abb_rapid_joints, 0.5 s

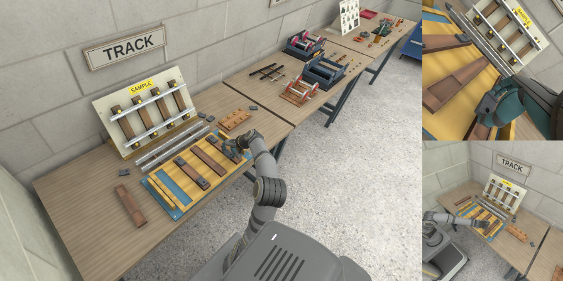R joints 68 22 23 92 28 46 -66, 441 -309 69, 2 1 -100, 100 2 2, 43, tips 12 9 104, 17 64 105, 3 65 105. Torso joints 419. Base. Camera -5 290 969, 46 -49 -74, -69 -72 4
MoveAbsJ [68.4,22.0,22.9,91.9,28.4,45.7,-66.0], vmax, fine, tool0;
g_MoveTo 42.7;
Set_thumb [11.7,9.4,104.4];
Set_index [17.2,64.5,105.1];
Set_middle [3.1,64.9,105.3];
Set_torso [418.8];
Set_base [0.0,0.0,0.0];

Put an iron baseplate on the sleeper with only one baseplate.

MoveAbsJ [70.5,26.1,21.6,88.8,28.4,46.3,-69.4], vmax, fine, tool0;
g_MoveTo 28.3;
Set_thumb [14.7,35.4,99.4];
Set_index [16.8,47.8,101.4];
Set_middle [3.5,55.2,103.0];
Set_base [0.0,0.3,0.0];
